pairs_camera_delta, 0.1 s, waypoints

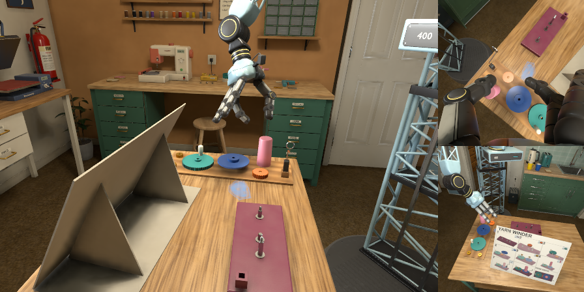R 116 -96 852, 24 96 -12, -89 17 -43, 60, tips 0 -43 176, 30 124 158, 0 40 178, -30 124 158. Camera 463, 2 -91 -40

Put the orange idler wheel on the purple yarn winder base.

position x=+0 y=+0 z=+0 rotation rx=+0.0 ry=+0.1 rz=+0.0 grip=+1 thumb thumb_x=+0 thumb_y=+0 thumb_z=+0 index index_x=+0 index_y=+2 index_z=-1 middle middle_x=+0 middle_y=-1 middle_z=+0 ring ring_x=+0 ring_y=+2 ring_z=-1
